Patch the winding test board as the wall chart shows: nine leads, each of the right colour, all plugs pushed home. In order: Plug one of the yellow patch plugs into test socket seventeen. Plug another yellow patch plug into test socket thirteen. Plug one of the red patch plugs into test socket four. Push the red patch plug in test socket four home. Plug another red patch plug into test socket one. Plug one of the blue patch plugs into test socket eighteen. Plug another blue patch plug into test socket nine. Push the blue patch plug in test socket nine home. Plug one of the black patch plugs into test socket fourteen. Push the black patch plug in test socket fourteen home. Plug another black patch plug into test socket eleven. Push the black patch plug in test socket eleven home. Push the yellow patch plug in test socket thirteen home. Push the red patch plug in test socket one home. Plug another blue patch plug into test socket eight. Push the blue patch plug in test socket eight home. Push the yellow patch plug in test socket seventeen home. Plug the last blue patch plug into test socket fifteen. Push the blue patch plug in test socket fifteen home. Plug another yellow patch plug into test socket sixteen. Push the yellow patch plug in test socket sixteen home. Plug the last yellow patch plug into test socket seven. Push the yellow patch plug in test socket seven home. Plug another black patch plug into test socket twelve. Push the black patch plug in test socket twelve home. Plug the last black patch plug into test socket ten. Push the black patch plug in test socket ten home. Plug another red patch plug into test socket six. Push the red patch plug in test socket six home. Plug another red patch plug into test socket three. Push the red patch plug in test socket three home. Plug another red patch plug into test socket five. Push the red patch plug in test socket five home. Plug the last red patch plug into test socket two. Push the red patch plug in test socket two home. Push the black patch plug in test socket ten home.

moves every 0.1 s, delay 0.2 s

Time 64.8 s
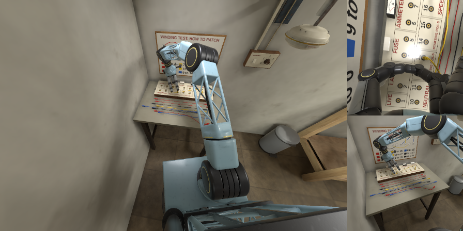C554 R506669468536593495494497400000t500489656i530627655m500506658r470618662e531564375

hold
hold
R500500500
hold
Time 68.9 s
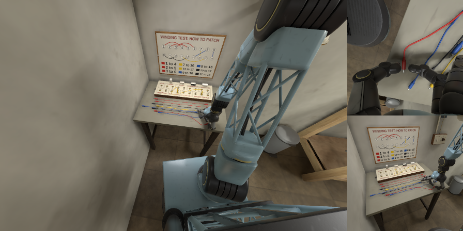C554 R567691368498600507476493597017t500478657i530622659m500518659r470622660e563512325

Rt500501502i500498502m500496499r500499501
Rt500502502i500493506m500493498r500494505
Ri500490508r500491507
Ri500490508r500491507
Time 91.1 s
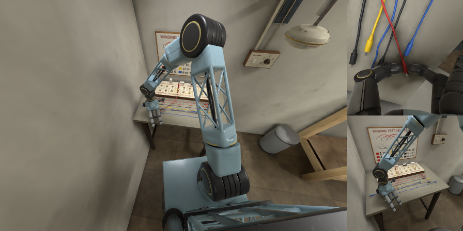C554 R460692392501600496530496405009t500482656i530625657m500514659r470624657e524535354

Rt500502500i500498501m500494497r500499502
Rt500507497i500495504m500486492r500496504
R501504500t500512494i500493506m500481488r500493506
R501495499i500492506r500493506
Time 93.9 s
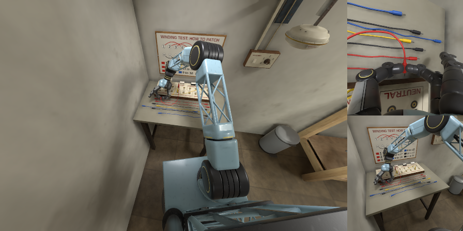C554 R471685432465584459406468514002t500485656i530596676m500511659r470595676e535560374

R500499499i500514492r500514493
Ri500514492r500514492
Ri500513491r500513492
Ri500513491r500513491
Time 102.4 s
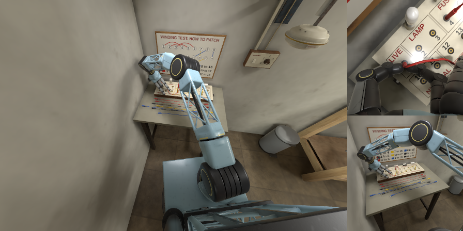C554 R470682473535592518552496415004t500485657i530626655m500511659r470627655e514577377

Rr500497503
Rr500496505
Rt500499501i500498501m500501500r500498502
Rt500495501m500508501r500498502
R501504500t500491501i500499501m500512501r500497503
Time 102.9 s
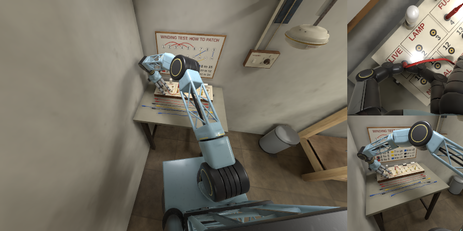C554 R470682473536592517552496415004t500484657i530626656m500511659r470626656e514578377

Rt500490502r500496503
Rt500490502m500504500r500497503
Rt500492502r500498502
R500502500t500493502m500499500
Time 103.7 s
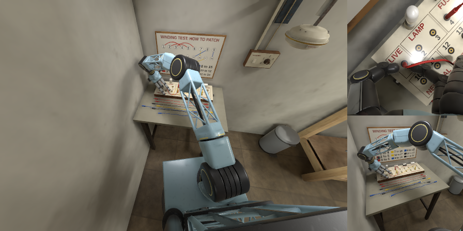C554 R469679473533592522552501415026t500472658i530625657m500521660r470623658e516572376

R489446508506499512500t500505499r500505496e523468489
R487439509502499514500r500505496e526475492
R491439498499501514500
R494447480497504513500t500501500r500502498
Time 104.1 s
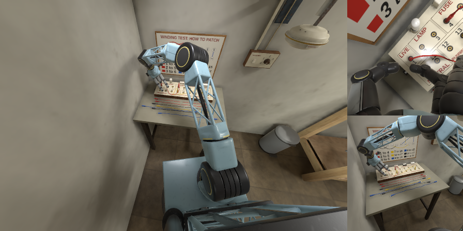C554 R465661476519593531552517416022t500476658i530625657m500521660r470622660e525558371

R500470454494508509500
R507495434491512505500
R510507424490514503500
R512508422490515502500
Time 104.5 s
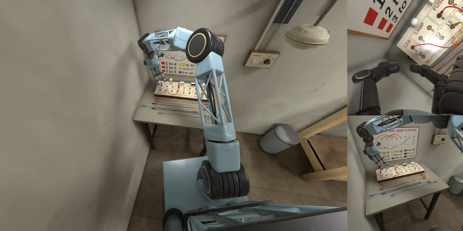C554 R463644459507597523538519410021t500477658i530625657m500521660r470624657e534542362

R513508423489515502500
R513509423489515503500
R512510424489516504500
R512514426489515504500e517480477
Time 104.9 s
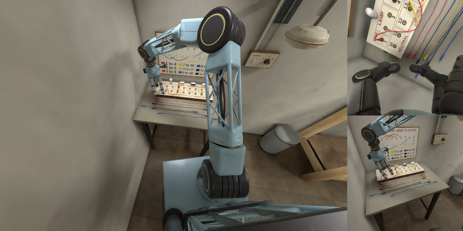C554 R468647429507599511519510402021t500477658i530625657m500521660r470625657e541527348

R509529437490513504500e513491489
R508544451492510503500e506502502
R505550470495506502500
R502549486
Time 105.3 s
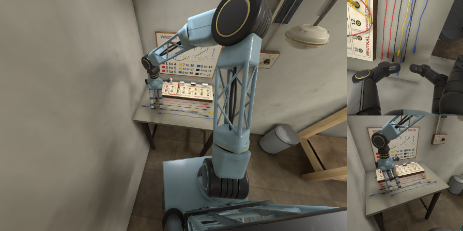C554 R472659398501600498496498400021t500477658i530625657m500521660r470625657e545521341

R501539496
R500526499499500500500
R501512499
hold
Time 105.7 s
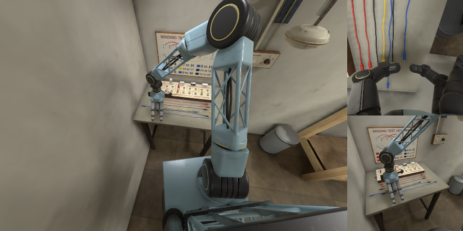C554 R473676394500600495494495400021t500477658i530625657m500521660r470625657e543528349

R500500500
hold
R500502500t500502500m500498500
R500510500499498500500t500501499m500498499
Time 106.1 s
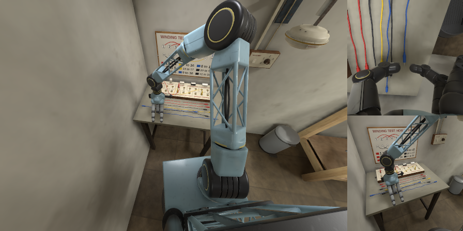C554 R473677394500600495494495400021t500477658i530625657m500521660r470625657e542528349

R499520499498497500500t500503498i500498502m500494497r500496504
R498528499498497500500t500499500i500500499m500500501r500500499
R498531499498497501500t500502499i500499501m500497499r500499501
R499528499499497501500t500500501i500501499m500502502r500502498
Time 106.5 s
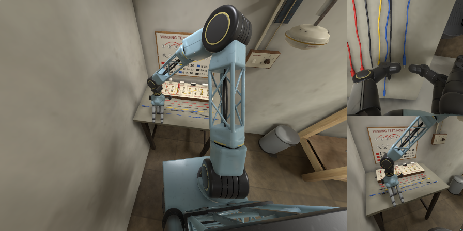C554 R472686394501600493498493400016t500478657i530623659m500517659r470623659e541533354

R500521499t500501501i500504496
R500511499500500500500i500503497
Ri500503497
hold
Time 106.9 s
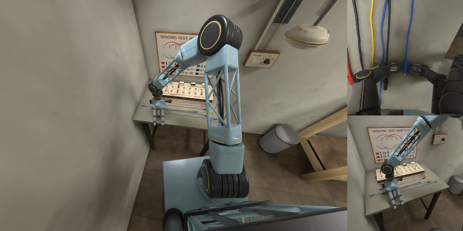C554 R472692394500600493500493400015t500480655i530622659m500518659r470624657e539538359

Rt500498504
Rt500499504i500503498m500499501
R500507498t500502503m500496501
R500506498
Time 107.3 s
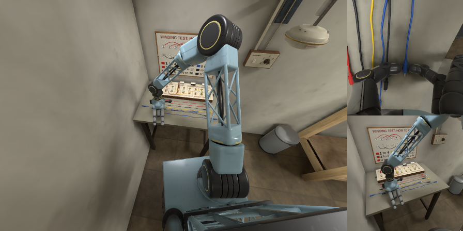C554 R472692394500600493500493400014t500480655i530623658m500518659r470624657e539538358

Rt500503503m500496501
Rt500502502m500496500
Rt500502502m500495500
Rt500502502
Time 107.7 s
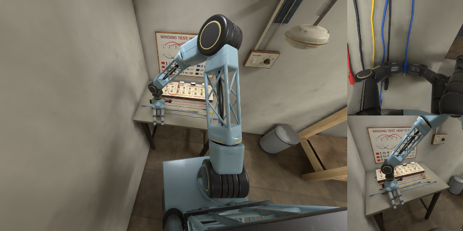C554 R472692394500600493500493400007t500483656i530624657m500513660r470624657e540538358

Rt500500501m500497499
R500505497t500506498i500494505m500488493r500494505
R500496497t500511495i500493506m500481488r500493506
R501484497497502500500t500513495i500492506m500479487r500492506
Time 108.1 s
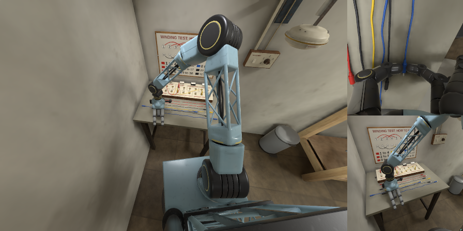C554 R472692394500600493500493400005t500483655i530623658m500511659r470623658e540538358

R502470500491511500500t500512495i500492506m500481489r500492506
R506464503486520500500t500512494i500492506m500480488r500492506
R521472508486528498500t500512493i500492505m500479486r500492505
R537483512487533495500t500513493i500492505r500492505
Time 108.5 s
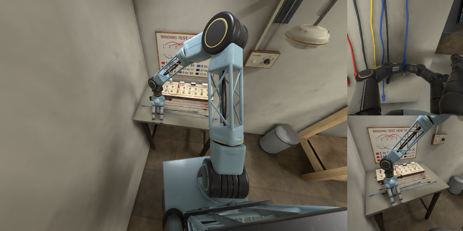C554 R473681394498598482484482403002t500484657i530613666m500510660r470613666e545536357

R549492515488536494500i500492505r500492505
R553497518488537493500i500492505r500492505
R555498518488537494500i500492505r500492505
R555498518488537495500i500492504r500492504
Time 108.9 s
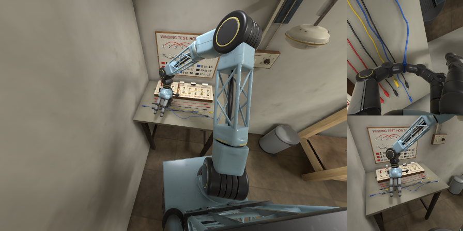C554 R494676401491594466432469434002t500485657i530603673m500510660r470602673e555535356

R557498518487536497500
R556499518487535500500
R554501519488534502500i500498501r500498501
R550503521489531502500
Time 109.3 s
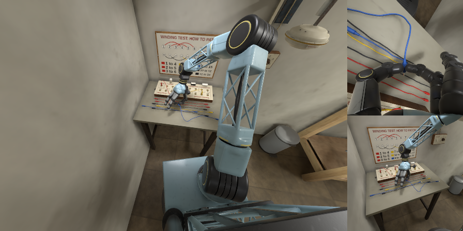C554 R518675408473587458408464486002t500485657i530596676m500510660r470596676e570538356

R535512525493521499500
R519521529496510497500
R507522525499503496500
R503517519500500496500
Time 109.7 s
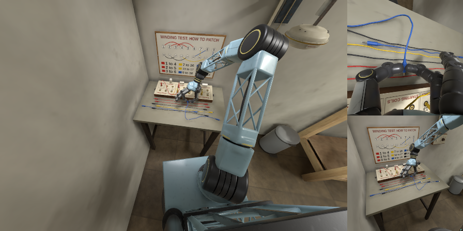C554 R531680418462583459407465514002t500485657i530595676m500510660r470595676e580547361

R501508510
hold
hold
hold
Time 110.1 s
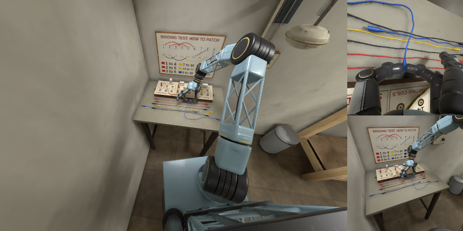C554 R532684423465584459406468514002t500485657i530595676m500510660r470595676e578552365

hold
hold
hold
hold
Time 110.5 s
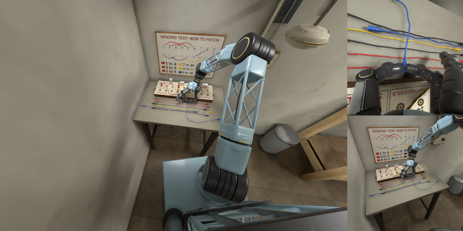C554 R532684423465584459406468514002t500485657i530595676m500510660r470595676e578552365

hold
hold
Ri500506497r500506497
Ri500514492r500514492
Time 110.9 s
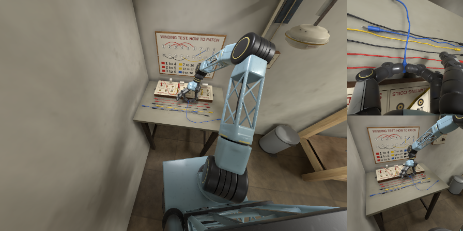C554 R532684423465584459406468514002t500485657i530595676m500510660r470595676e578552365

Ri500514492r500514492
Ri500514492r500514492
Ri500513491r500513491
Ri500513490r500513490
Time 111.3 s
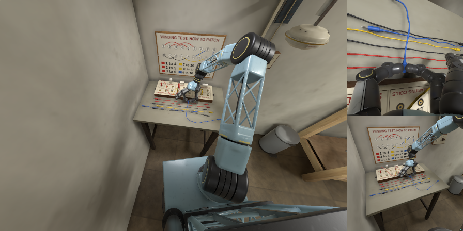C554 R532684423465584459406468514002t500485657i530610668m500510660r470610668e578552365

Ri500512490r500511491
Rr500509493
hold
hold
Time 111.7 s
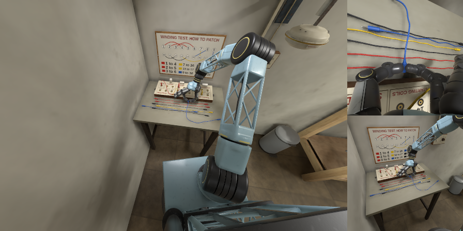C554 R532684423465584459406468514002t500485657i530625656m500510660r470626656e578552365

R501500507
R502499513501501500500
R503496513503501501500
R504493509505501503500
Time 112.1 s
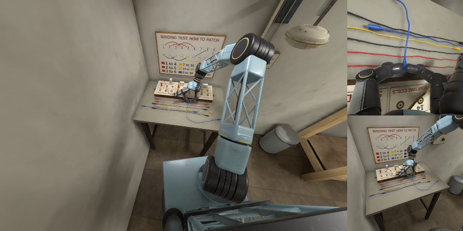C554 R532684426465585460406468514002t500485657i530626656m500510660r470625657e578553365

R505491510507503503500
R505493510510504502500
R504494508513505501500
R503495507514506500500
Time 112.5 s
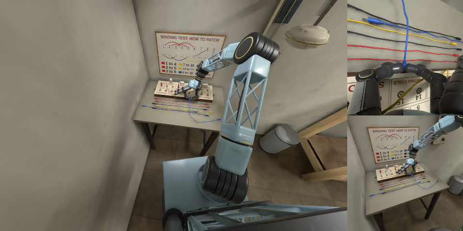C554 R533682429461587469408464514003t500484658i530626656m500510660r470624657e581549362

R503497506515505499500
R503498505515505499500
R502498505514505499500r500503497
R502499504511504499500
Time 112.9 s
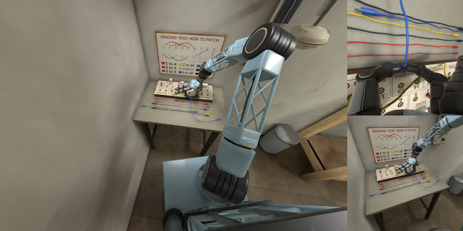C554 R534680431460591491409462515003t500484658i530626656m500510660r470624657e583540354

R501499502507502499500
Rr500503497
hold
hold
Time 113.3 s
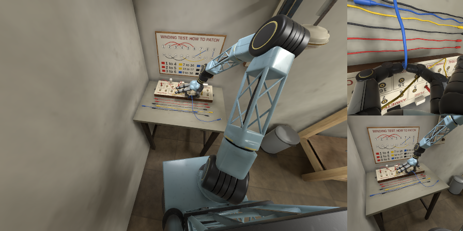C554 R534680432462592502409462514003t500484658i530626656m500510660r470625657e583536350

hold
hold
R501492495501500500500
R504483490502499499500
R510471486500493500500
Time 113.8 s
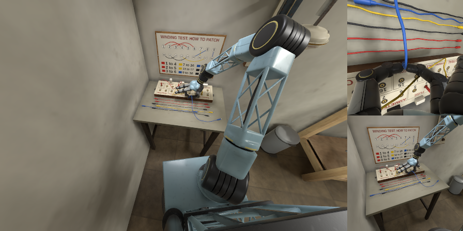C554 R535678431462592503409462513003t500484658i530626656m500510660r470625656e584535348

R516464486497484502500
R524464491494475503500e511500494
R530466496492470503500e502507507
R539472504491465500500e500518520
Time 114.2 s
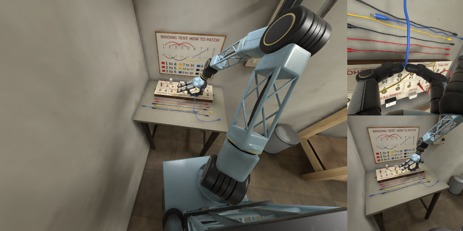C554 R541664426461592492408460494003t500484658i530626656m500510660r470625656e587530342

R555481512491460495500
R560493523493462489500
R552503533495468481500
R534513535499478476500
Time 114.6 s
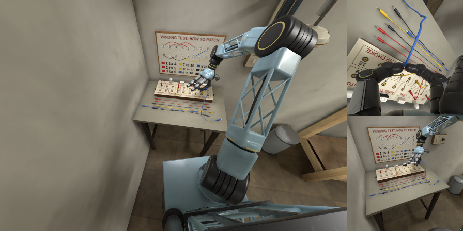C554 R563656430478591465421462451003t500484658i530626656m500510660r470626656e587540351

R516524532505489475500
R506528523507496479500
R501524514506499485500
R500516507505499491500
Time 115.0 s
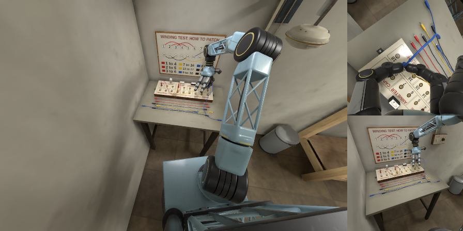C554 R574664443514593467425489435003t500484658i530626656m500510660r470626656e575548363

R500507503
R500501500
hold
hold
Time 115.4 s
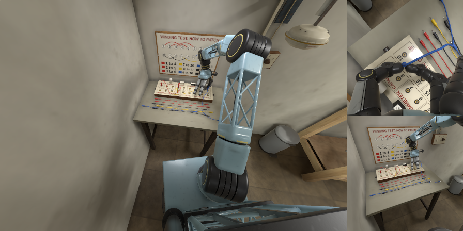C554 R574669445522593471425497434003t500484658i530626656m500510660r470626656e571548364

hold
hold
hold
hold
